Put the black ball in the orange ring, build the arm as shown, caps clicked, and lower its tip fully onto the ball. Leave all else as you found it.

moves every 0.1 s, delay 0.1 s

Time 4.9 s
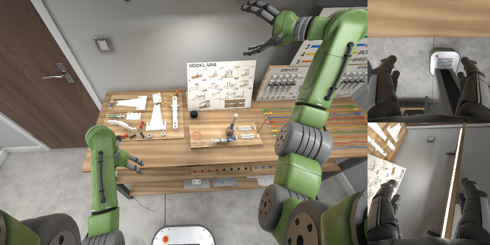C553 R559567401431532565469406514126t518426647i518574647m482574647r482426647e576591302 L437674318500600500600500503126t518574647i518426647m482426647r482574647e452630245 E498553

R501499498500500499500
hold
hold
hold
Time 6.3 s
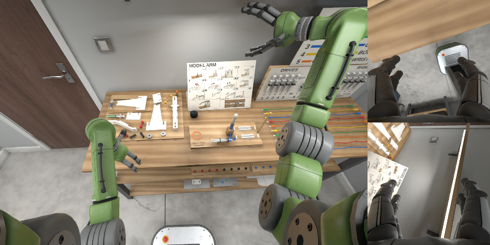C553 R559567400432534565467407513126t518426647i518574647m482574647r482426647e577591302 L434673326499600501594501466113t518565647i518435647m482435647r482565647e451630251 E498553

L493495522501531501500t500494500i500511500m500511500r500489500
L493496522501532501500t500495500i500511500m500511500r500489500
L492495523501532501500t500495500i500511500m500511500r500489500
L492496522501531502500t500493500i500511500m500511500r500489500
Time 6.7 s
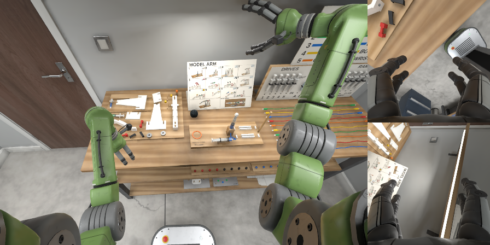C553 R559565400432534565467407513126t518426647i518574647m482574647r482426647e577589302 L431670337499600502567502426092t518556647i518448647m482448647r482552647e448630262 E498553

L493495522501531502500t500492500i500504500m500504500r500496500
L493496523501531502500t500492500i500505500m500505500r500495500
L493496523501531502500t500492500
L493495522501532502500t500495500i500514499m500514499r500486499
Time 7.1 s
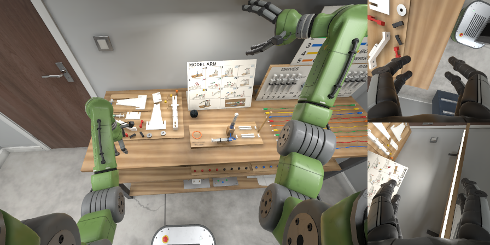C553 R559566400432534565467407513126t518426647i518574647m482574647r482426647e577589302 L428669347497600503526504404075t518547647i518456647m482456647r482544647e446630272 E498553

L493495522501532502500t500502500i500501500m500501500r500499500
L492495522501531502500t500498500
L492495522500531502500
L493495522500532502500
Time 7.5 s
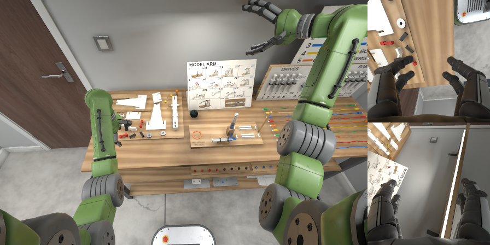C553 R559566400432534565467407513126t518426647i518574647m482574647r482426647e577589301 L425667357497600505478504402069t518544647i518459647m482459647r482541647e444629281 E498553

L493496523501532502500
L493496522501531503500
L493495522501531503500
L493495522500532503500
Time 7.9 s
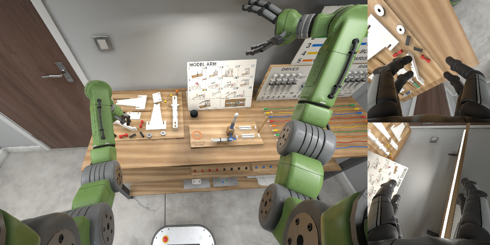C553 R559566400432534565467407513126t518426647i518574647m482574647r482426647e577589301 L422665368496600506436502423068t518542647i518458647m482458647r482542647e441625290 E498553

L493495520500530503500
L496497512501518502500
L498498503501506500500
hold
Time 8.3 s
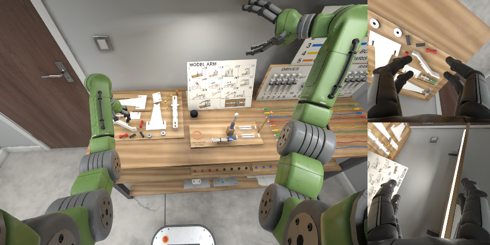C553 R559566400432534565467407513126t518426647i518574647m482574647r482426647e577589301 L419664375496600507414500450068t518542647i518458647m482458647r482542647e440621297 E498553

hold
hold
hold
hold
L500499498
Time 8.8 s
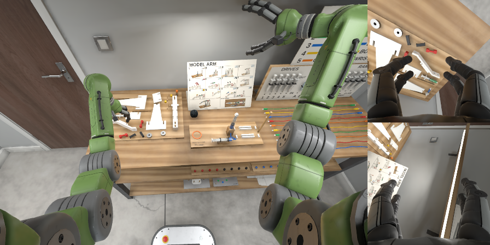C553 R559566400432534565467407513126t518426647i518574647m482574647r482426647e577589301 L419664375496600508414500450068t518542647i518458647m482458647r482542647e439621297 E498553

hold
hold
hold
B501499496
B505497486
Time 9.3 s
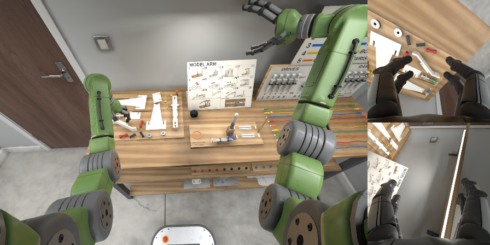C553 R559566400432534565467407513126t518426647i518574647m482574647r482426647e577589301 L419664375496600508414500450068t518542647i518458647m482458647r482542647e439621297 E498553

B511494472
B516491457
B520487445
B523485436
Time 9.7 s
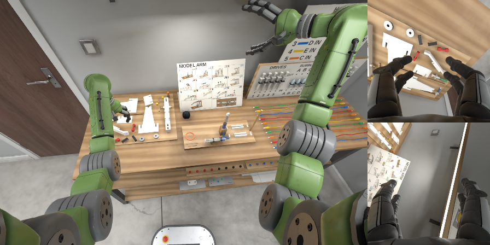C553 R560565401432534565466407513126t518426647i518574647m482574647r482426647e578589303 L420664376497600508414501450068t518542647i518458647m482458647r482542647e441621299 E498553

B525484431
R503499497500500500500 B525483429
R500497495 B525483430
B523485434
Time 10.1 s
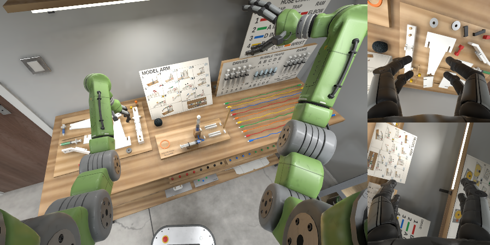C553 R559566400432534565467407514126t518426647i518574647m482574647r482426647e577589300 L419664374496600507414500450068t518542647i518458647m482458647r482542647e439621296 E498553

B520487443
B516490454
B512493468
B506496482
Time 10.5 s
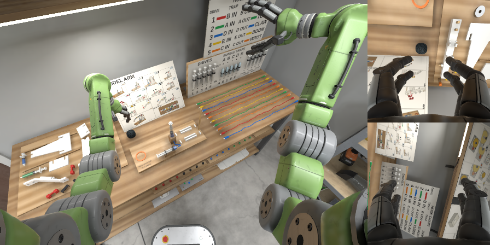C553 R559566399432534565467407514126t518426647i518574647m482574647r482426647e576589300 L419664374496600507414500450068t518542647i518458647m482458647r482542647e438622296 E498553

hold
hold
hold
hold
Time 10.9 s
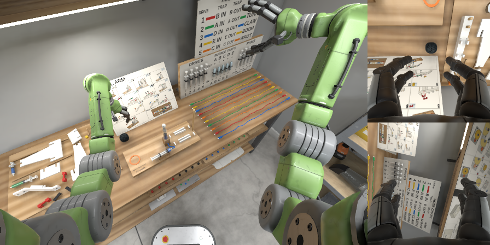C553 R559565399432534565467407514126t518426647i518574647m482574647r482426647e576589301 L419664374496600508414500450068t518542647i518458647m482458647r482542647e439622296 E498553

hold
hold
hold
hold
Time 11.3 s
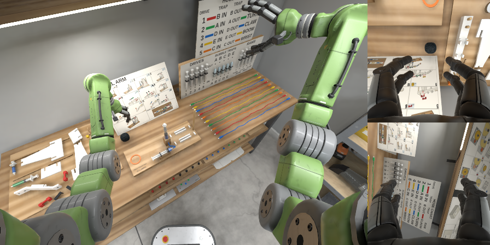C553 R559566400432534565467407514126t518426647i518574647m482574647r482426647e577589302 L419664375496600507414500450068t518542647i518458647m482458647r482542647e439621297 E498553

hold
hold
R499501498 L499502498
R500509499e500508502 L500509499e500508502
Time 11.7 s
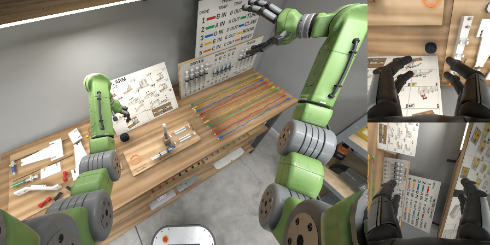C553 R559565400432534565467407514126t518426647i518574647m482574647r482426647e577589301 L419664375496600508414500450068t518542647i518458647m482458647r482542647e439622297 E498553

R500517500e500517502 L500516500e500516502
R500523500e500522501 L500522500e500521502
R499523499e500522501 L500523499e500521501
R499521498e500521501 L500521498e500520501
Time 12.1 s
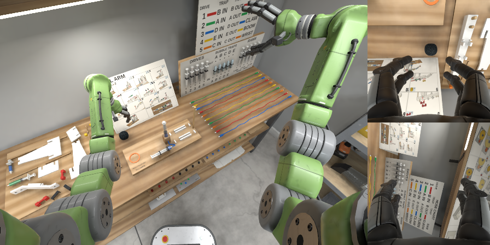C553 R559566400432534565467407514126t518426647i518574647m482574647r482426647e576589301 L419665375496600508414500450068t518542647i518458647m482458647r482542647e439622297 E498553

R499513497e501516502 L500514498e500518502
R500505497
R500500498
L500499499
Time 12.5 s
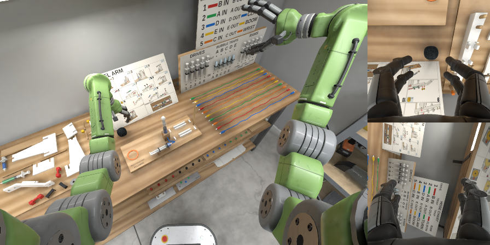C553 R559565400432534565467407514126t518426647i518574647m482574647r482426647e577589301 L419664375496600508414500450068t518542647i518458647m482458647r482542647e439622297 E498553

hold
hold
hold
hold
hold
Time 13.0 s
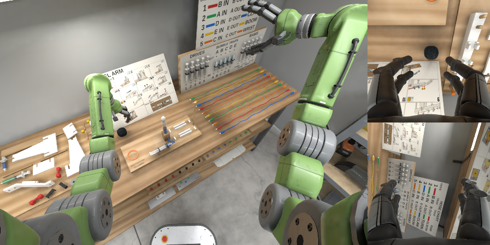C553 R559566400432534565467407514126t518426647i518574647m482574647r482426647e577589301 L419664375496600508414500450068t518542647i518458647m482458647r482542647e439622297 E498553

L497517497
L495534496
L495538496
L497533497500501501500
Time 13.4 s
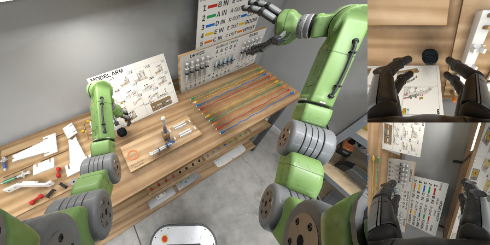C553 R559566400432534565467407514126t518426647i518574647m482574647r482426647e576589301 L418673374496600507414500450068t518542647i518458647m482458647r482542647e439624296 E498553

L498528498
L500522499
L500512499
L500504498
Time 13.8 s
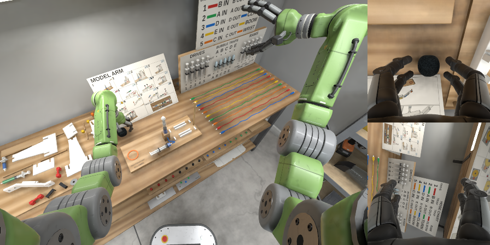C553 R559566400432534565467407514126t518426647i518574647m482574647r482426647e577589301 L418685374496600507413499450068t518542647i518458647m482458647r482542647e439626295 E498553

hold
hold
Lt500497500i500503500m500503500r500497500
Lt500492500i500508500m500508500r500492500
Lt500488500i500512500m500512500r500488500
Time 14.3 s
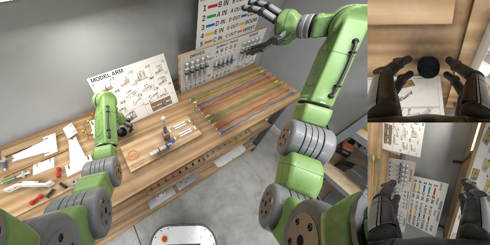C553 R559566400432534565467407514126t518426647i518574647m482574647r482426647e577589301 L417685374495600507413500450067t518541647i518458647m482458647r482542647e439627294 E498553

Lt500488500i500512500m500512500r500488500
Lt500488500i500512500m500512500r500488500
Lt500497499i500504499m500504499r500496499
Lt500493498i500510498m500510498r500490498
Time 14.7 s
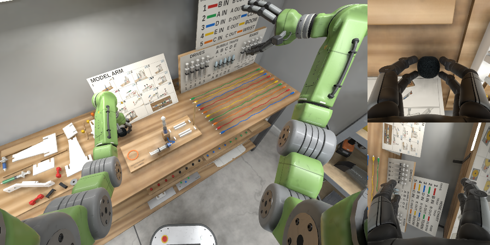C553 R559566400432534565467407514126t518426647i518574647m482574647r482426647e577589301 L417685374495600507413500450040t518527647i518471647m482471647r482529647e439627294 E498553

Lt500497500i500505500m500505500r500495500
Lt500496499i500504499m500504499r500496499
Lt500494499i500508498m500508498r500492498
Lt500492498i500510497m500511497r500489497
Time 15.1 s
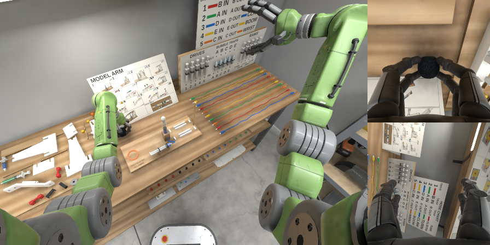C553 R559566400432534565467407514126t518426647i518574647m482574647r482426647e577589301 L417685374495600507413500450031t518523647i518477647m482476647r482524647e439627294 E498553

hold
Lt500494498i500508498
Lt500496499i500505499m500506499r500494499
Lt500498500i500503500m500503500r500497500
L500497499t500499500i500501500m500501500r500499500
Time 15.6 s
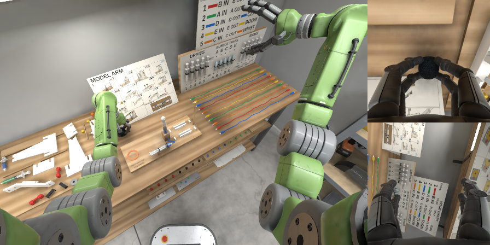C553 R559566400432534565467407514126t518426647i518574647m482574647r482426647e577589301 L417685374495600507413500450020t518518645i518482645m482481645r482519645e439627294 E498553

L500485498500499500500t500499500i500501500
L502473496500497500500i500501500m500501500r500499500
L510475487500488499500t500499500i500501500
L519484477499478498500i500501500
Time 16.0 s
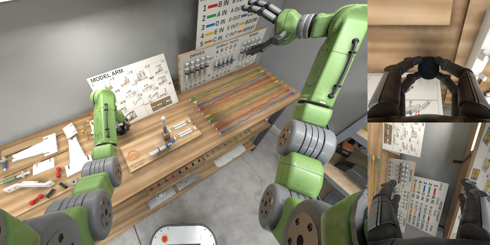C553 R559566400432534565467407514126t518426647i518574647m482574647r482426647e577589301 L418679373495600507414500449023t518519646i518480646m482479646r482520646e440626294 E498553

L523491471498472498500m500502500r500498500
L524493468498470499500
L523493466499470500500t500499500
L521491466499470500500m500502499r500498499
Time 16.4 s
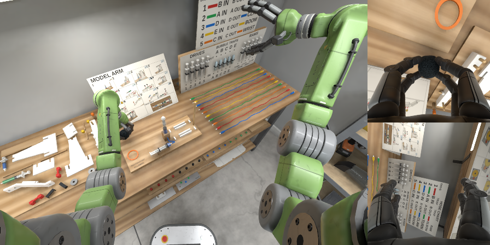C553 R559566400432534565467407514126t518426647i518574647m482574647r482426647e577589301 L427674362495600505439500420025t518520646i518479647m482478647r482522647e444630285 E498553

L519488466499470500500
L518486466499471500500
L514485469499473501500
L511486474499477501500
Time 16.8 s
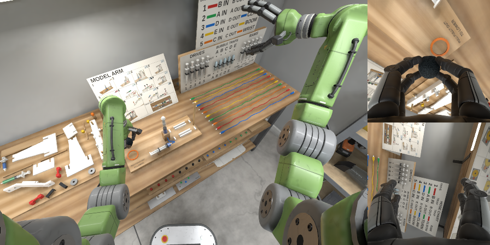C553 R559566400432534565467407514126t518426647i518574647m482574647r482426647e576589302 L436669348493600502479501402026t518520647i518479647m482478647r482522647e449631273 E498553

L507490484500485500500
L503495492499493500500
Le500488497
Le500488497
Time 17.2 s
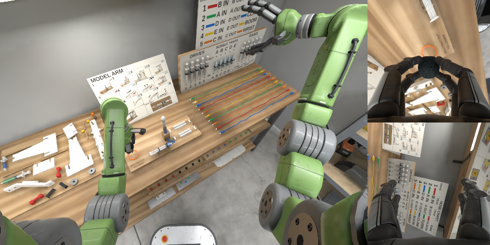C553 R559566400432534565467407514126t518426647i518574647m482574647r482426647e576589302 L439665341491600500502500400026t518520647i518479647m482478647r482522647e450628268 E498553

Le501493498
hold
hold
L500499498i500501500
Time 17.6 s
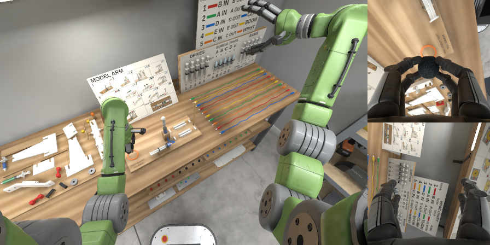C553 R559566400432534565467407514126t518426647i518574647m482574647r482426647e576589302 L439665341491600499503499400026t518520647i518479647m482478647r482522647e451626267 E498553

L500501498
L499510499
L498520500
L498524499
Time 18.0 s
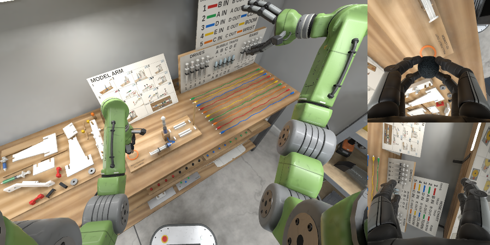C553 R559566400432534565467407514126t518426647i518574647m482574647r482426647e576589302 L439667341491600499503499400026t518520647i518478647m482478647r482522647e450627267 E498553

L499524499
L499524499
L499521499
L499512499
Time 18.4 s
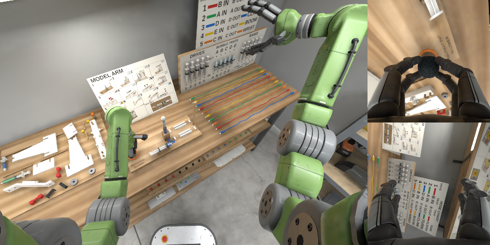C553 R559566400432534565467407514126t518426647i518574647m482574647r482426647e576589302 L439678341491600499503499400026t518520647i518478647m482478647r482522647e451632266 E498553

L499504499
hold
hold
hold
